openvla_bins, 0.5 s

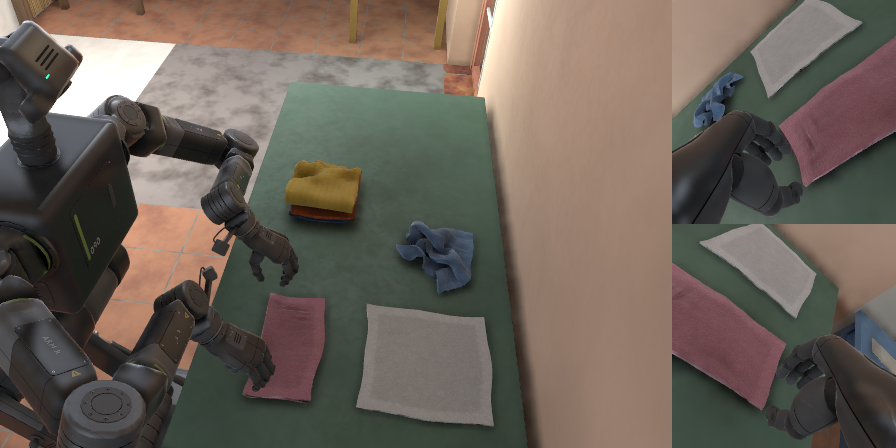R -174 285 1143, -8 72 69, 99 14 -4, 34, tips 15 22 124, 21 72 125, 4 71 125, -12 72 121, -28 73 109. L -144 122 1318, -7 73 68, -99 -13 3, 35, tips 15 -22 124, 21 -72 125, 4 -71 125, -12 -72 122, -28 -73 109. Base. Camera 1878, 2 -73 -68

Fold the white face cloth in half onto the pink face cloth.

158 108 104 126 134 121 91 128 128 128 128 128 128 128 128 128 128 128 128 128 128 128 158 107 104 128 134 122 92 128 128 128 128 128 128 128 128 128 128 128 128 128 128 128 128 128 128
